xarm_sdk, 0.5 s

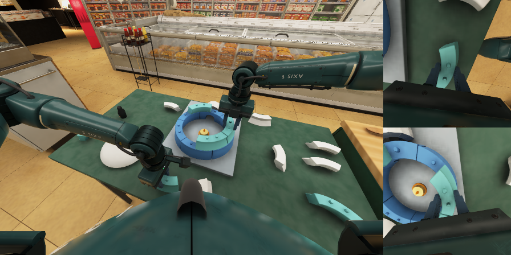R 477 -155 115, 0 0 -100, -34 -94 0, 32. L 291 99 39, 0 -1 -100, -93 35 0, 33. Base. Head 0 46. Camera 110 0 481, 70 0 -72, 0 -100 0
right.set_servo_cartesian([477.1, -155.0, 114.9, -179.9, -0.1, -20.1])
right.set_gripper_position(251)
left.set_servo_cartesian([290.8, 99.2, 38.6, -180.0, -0.5, -110.8])
left.set_gripper_position(254)
base.move(0.0, 0.0, 0.0)
head.move(0.0, 45.8)

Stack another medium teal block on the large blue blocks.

right.set_servo_cartesian([477.1, -155.0, 112.9, -179.9, -0.1, -20.1])
right.set_gripper_position(374)
left.set_gripper_position(0)
base.move(0.0, -0.1, 0.0)
